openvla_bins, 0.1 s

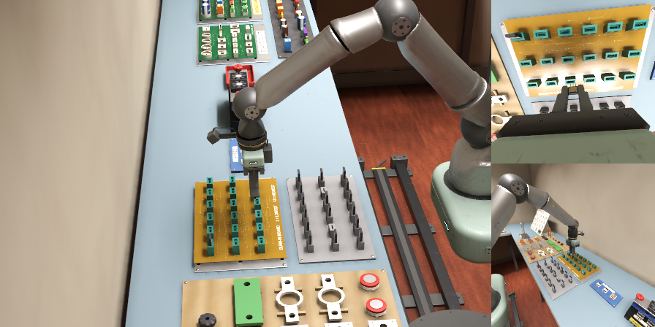R 20 59 1924, 5 84 54, -5 -53 84, 19. Base. Camera 1984, -4 -85 -53

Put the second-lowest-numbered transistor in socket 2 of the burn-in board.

113 134 121 128 128 128 0 128 128 128
